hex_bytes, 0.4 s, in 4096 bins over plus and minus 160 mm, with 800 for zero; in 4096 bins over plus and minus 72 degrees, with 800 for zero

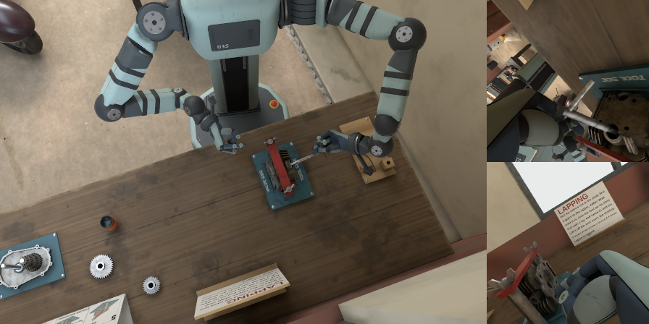R -28 1234 456, 97 17 -16, -16 1 -99, 0, tips 17 37 67, 15 40 104, 5 37 62, -8 34 55. L 189 1196 419, -91 28 -30, 12 -53 -84, 0, tips 12 -52 97, 18 -35 102, 3 -24 94, -9 -37 47. Base. Camera 1335, -2 95 31, 100 2 0

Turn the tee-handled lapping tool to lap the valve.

7FE80980D800800800FFF8008008008008008008008008008008008007B17D97F98027FD8A8FFF800800800800800800800800800800800800800800800
